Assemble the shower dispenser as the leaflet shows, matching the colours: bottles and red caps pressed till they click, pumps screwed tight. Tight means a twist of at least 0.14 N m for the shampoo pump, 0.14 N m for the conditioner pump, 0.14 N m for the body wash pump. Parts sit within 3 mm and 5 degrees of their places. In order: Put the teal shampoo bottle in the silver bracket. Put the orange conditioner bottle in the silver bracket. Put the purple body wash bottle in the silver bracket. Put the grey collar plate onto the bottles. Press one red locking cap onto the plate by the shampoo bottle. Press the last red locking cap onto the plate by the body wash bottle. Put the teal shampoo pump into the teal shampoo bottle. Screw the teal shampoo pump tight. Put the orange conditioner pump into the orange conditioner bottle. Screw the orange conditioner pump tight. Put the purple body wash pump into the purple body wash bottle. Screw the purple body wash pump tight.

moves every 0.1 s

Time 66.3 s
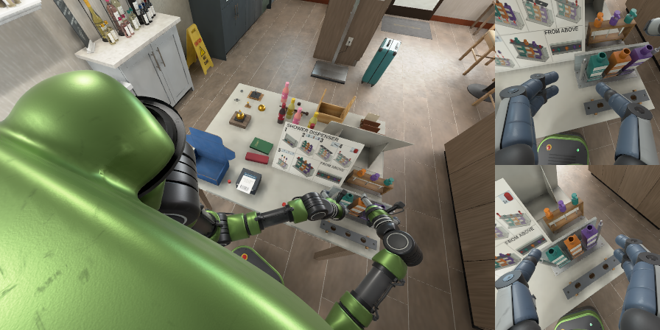C558 R632677305557568546560504420109t500436646i512562647m488562647e550655206 L595689319544570556577503437056t500537645i512464647m488464647e473655280

R499521493498515513500t500511499i500489499m500489499
R499523493498516514500t500511500i500489500m500489500
R500524493498517514500t500512500i500488500m500488500
R500524492498517514500t500513500i500488500m500488500
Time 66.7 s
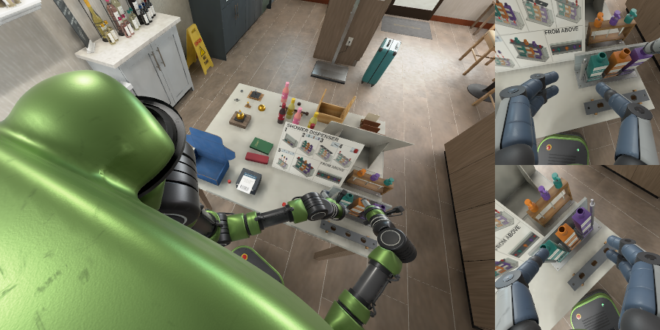C558 R632686303552579533542510410083t500449645i512549647m488549647e550655206 L595689319544570556577503437056t500537645i512464647m488464647e473655280

R500523492498517514500t500509500i500493500m500493500
R500524492497516514500t500502500i500498500m500498500
R500523492497517514500t500507500i500494500m500494500
R500524492497517514500t500518498i500485499m500485499
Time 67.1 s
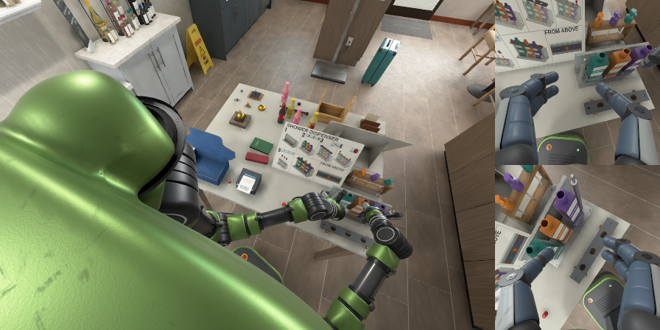C558 R632695300543588521520513403068t500457645i512542646m488542646e552655208 L595689319544570556577503437056t500537645i512464647m488464647e473655280

R500523492498517514500t500505500i500496500m500496500
R501524492498516514500t500496500i500502500m500502500
R501524492498516514500
R501524492498517514500
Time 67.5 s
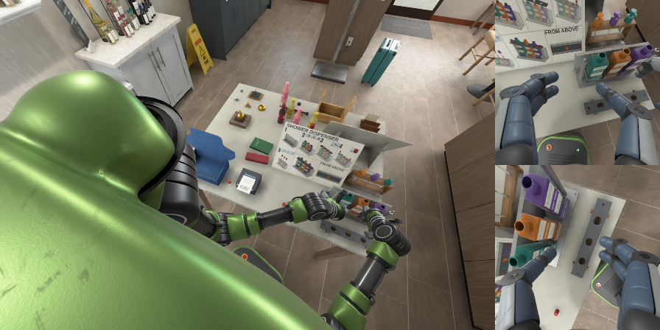C558 R632704297530595511498512401065t500458645i512541646m488541646e554655211 L595689319544570556577503437056t500537645i512464647m488464647e473655280

R501523492498517514500
R500524491497517514500
R501523492497516514500
R500524492497516514500
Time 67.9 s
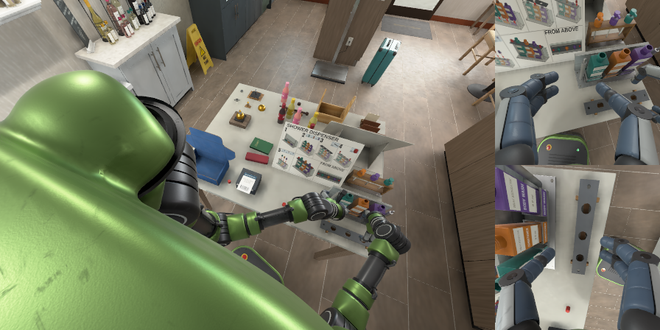C558 R632712294515599503476507403067t500457645i512541646m488541646e558655214 L595689319544570556577503437056t500537645i512464647m488464647e473655280

R501523492498515513500
R500523493498514512500
R497524496499511509500
R494525500499507505500
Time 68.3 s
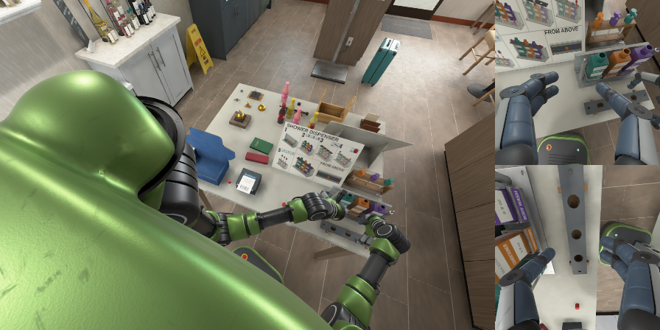C558 R632721292501600500461501408067t500457645i512541646m488541646e561654217 L595689319544570556577503437056t500537645i512464647m488464647e473655280

R492525502
R492522503
R494514502
hold
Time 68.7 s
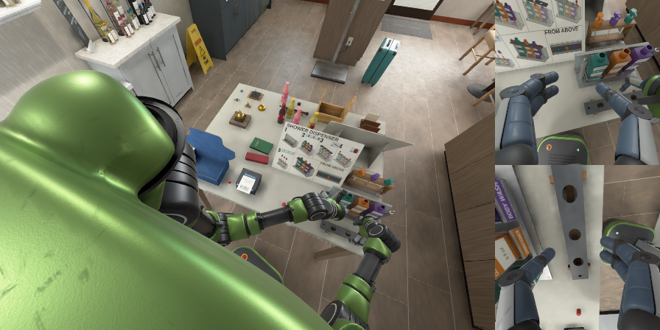C558 R630728293500600500459500409067t500457645i512541646m488541646e562654218 L595689319544570556577503437056t500537645i512464647m488464647e473655280

hold
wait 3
R499498500
R498498501
hold
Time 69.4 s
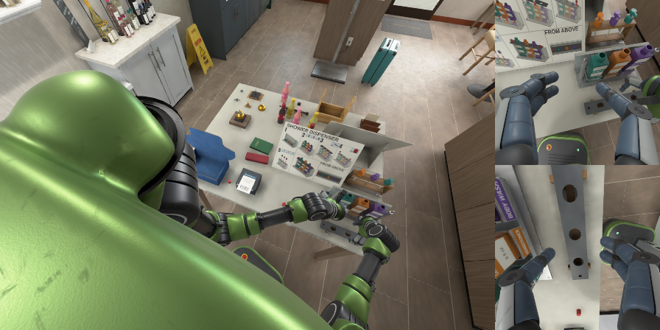C558 R630728293500600500459500409067t500457645i512541646m488541646e562654218 L595689319544570556577503437056t500537645i512464647m488464647e473655280

hold
hold
R500506500t500503500i500498500m500498500
R501514501t500505500i500496500m500496500
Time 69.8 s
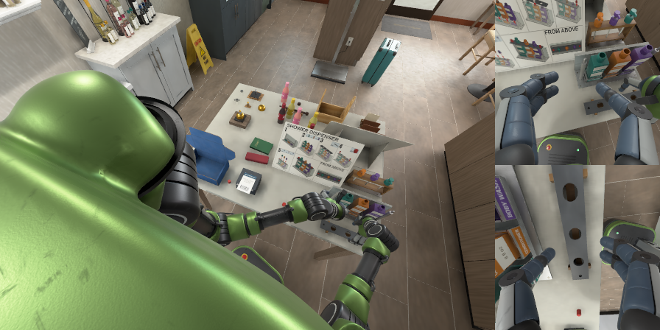C558 R630729293500600500459500409066t500458645i512541646m488541646e562654218 L595689319544570556577503437056t500537645i512464647m488464647e473655280

R502523501t500503500i500498500m500498500
R503529501500499501500t500507500i500494500m500494500
R502529501t500499500i500500501m500500501
R502526501i500501500m500501500
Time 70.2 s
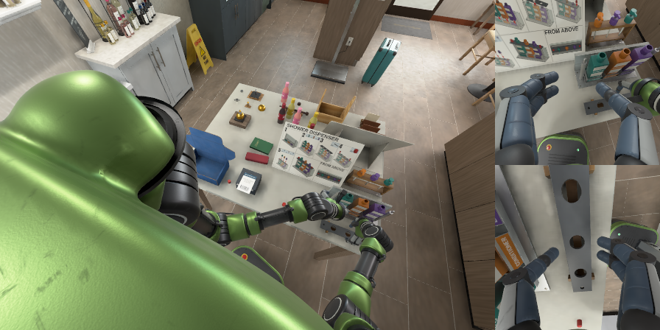C558 R631739294499600500460499408058t500462645i512538647m488538647e565653221 L595689319544570556577503437056t500537645i512464647m488464647e473655280

R500522500i500502500m500502500
R500518499
R499511499
hold
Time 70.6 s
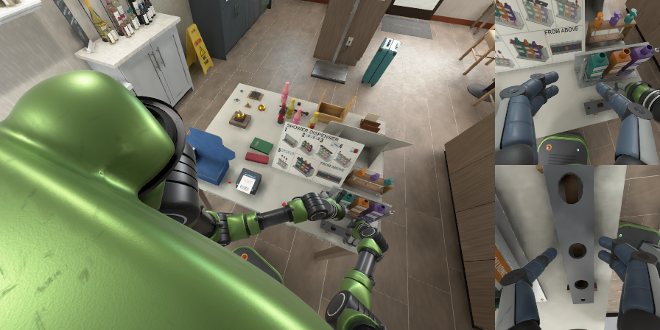C558 R631745294499600500460499408062t500460645i512539647m488539647e568652223 L595689319544570556577503437056t500537645i512464647m488464647e473655280

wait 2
Rt500504500i500496500m500496500
Rt500512500i500489500m500489500
Rt500509499i500493499m500493499
Rt500502500i500498500m500498500
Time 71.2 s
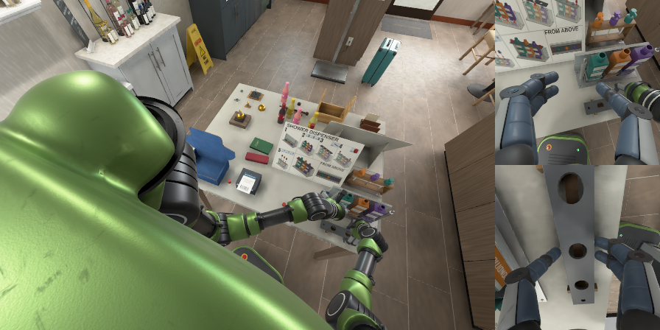C558 R631745294499600500460500408047t500468645i512532647m488532647e568652224 L595689319544570556577503437056t500537645i512464647m488464647e473655280

Rt500501500i500498500m500498500
Rt500514497i500489498m500489498
Rt500527491i500479495m500479495
Rt500534486i500473492m500473492
Rt500529489i500476493m500476493
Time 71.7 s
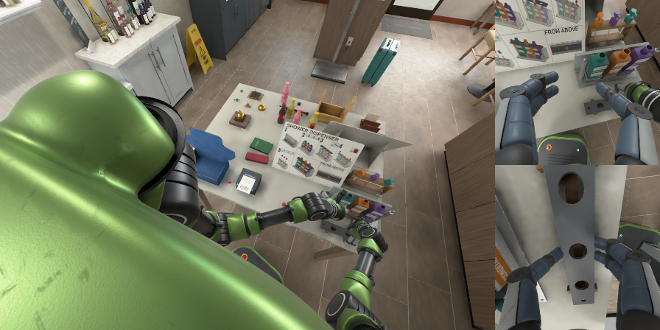C558 R631745294499600500460500408042t500472644i512530646m488530646e568652224 L595689319544570556577503437056t500537645i512464647m488464647e473655280

Rt500526490
Rt500524492i500478494m500478494
Rt500523492i500479494m500479494
Rt500522493
Ri500480495m500480495
R499497500t500521494 L497499500
R499489500 L492497503500502499500
R499477500 L483494508501505498500
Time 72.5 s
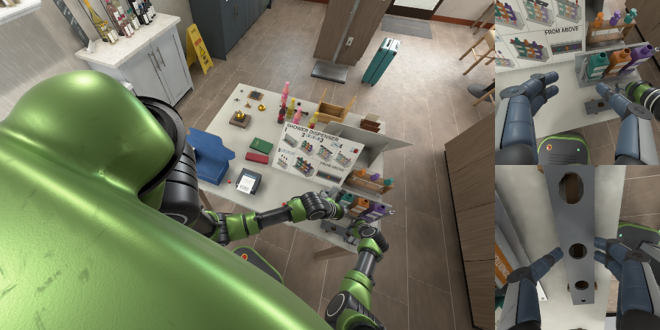C558 R631744294499600500460500408042t500471644i512530646m488530646e567652223 L594689320545570556577502436056t500537645i512464647m488464647e472655280

R500461501 L472490516502509497500
R501447503i500482495m500482495 L461488521502511497500
R505438508t500520494i500483496 L457485525502513496500
R509436513m500483496 L457485524502513496500
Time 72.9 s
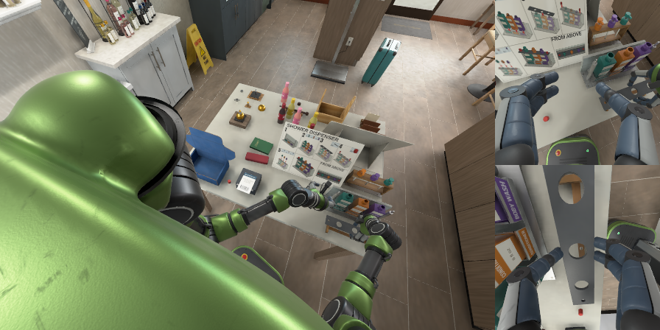C558 R632726296500600500460500408042t500471645i512530646m488530646e565653220 L582684327555567550567501426056t500537645i512464647m488464647e462655277

R513437518499500500500 L466487520502511496500
R516438521498501501500 L476491514502507497500
R515444521 L487495508501504498500
R514451520
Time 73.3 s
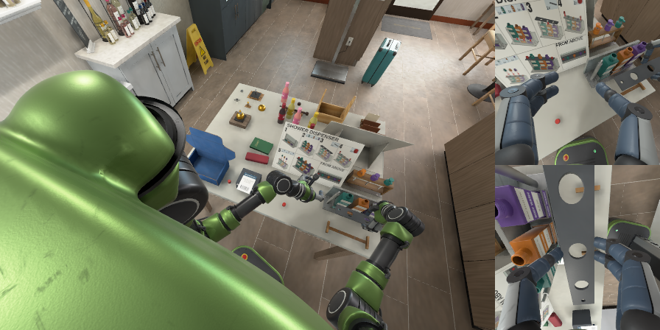C558 R638705303499600499459498409042t500471645i512530646m488530646e569651225 L574681332562564546560500420056t500537645i512464647m488464647e458654272

R508469519
R502487519499500500500
R497504517
R496511514
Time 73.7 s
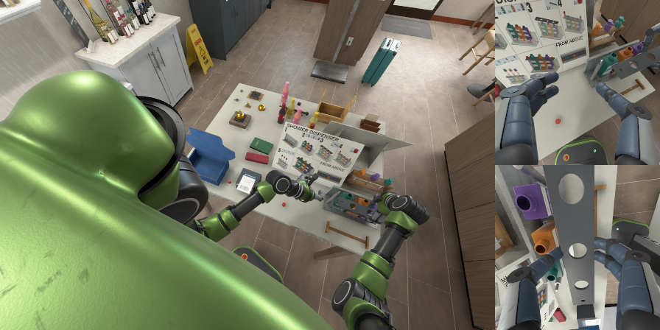C558 R639701309499600497459497409042t500471645i512530646m488530646e573649231 L573681332562564546560500420056t500537645i512464647m488464647e457654272

R496510509
hold
hold
hold
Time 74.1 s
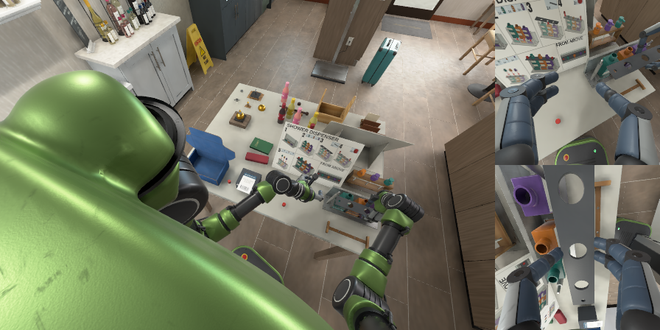C559 R638703311499600497459497409042t500471645i512530646m488530646e573648232 L573681332561564546560500420056t500537645i512464647m488464647e457654272

hold
R503499506
R506499515501500500500
R511499526
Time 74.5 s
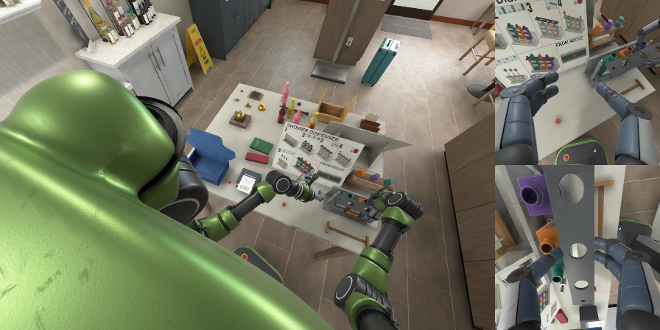C558 R639704314499600498459497409042t500471645i512530646m488530646e575648234 L574681332561564546560500420056t500537645i512464647m488464647e457654272

R513500532501499499500
R512501530
R509503523
R505507513
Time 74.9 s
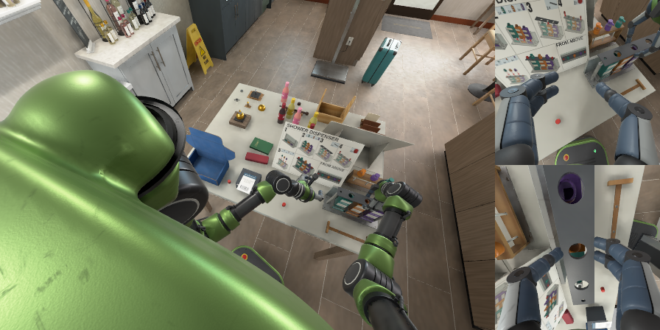C559 R644705324499600498460498408042t500471645i512530646m488530646e580642242 L573681332561564546560500420056t500537645i512464647m488464647e457654272

R502511506
R500514501501500500500
R499515499
R500514499
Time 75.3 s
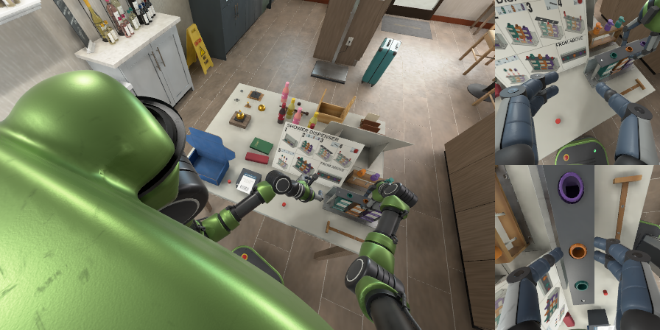C558 R644710325499600499460498408042t500471645i512530646m488530646e582641244 L573681332561564546560500420056t500537645i512464647m488464647e457654272

R499513499
R500508500
Rt500519495
hold
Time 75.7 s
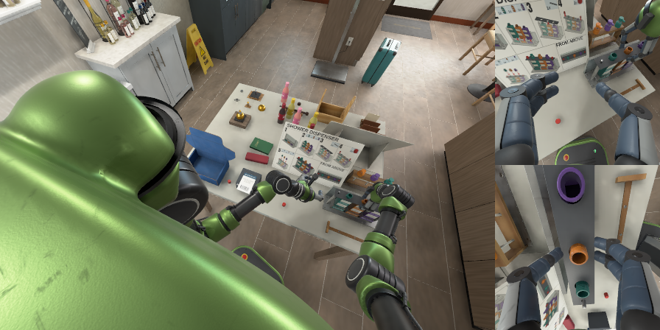C558 R644713325499600499460499408042t500471644i512530646m488530646e583641244 L574681332562564546560500420056t500537645i512464647m488464647e457654272

hold
hold
R499499499
R499498499t500514496i500487497m500487497
Rt500505499i500496499m500496499
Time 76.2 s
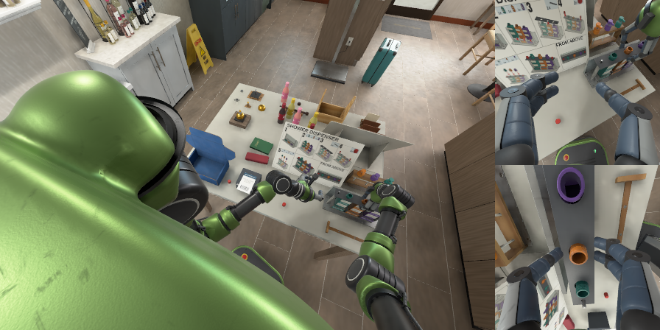C558 R644713325499600499460499408042t500471645i512530646m488530646e583641244 L574681332561564546560500420056t500537645i512464647m488464647e457654272

R499498500t500499500i500501500m500501500
Rt500498500i500502500m500502500
Rt500497500i500503500m500503500
Rt500496500i500504500m500504500
Rt500494500i500505500m500505500
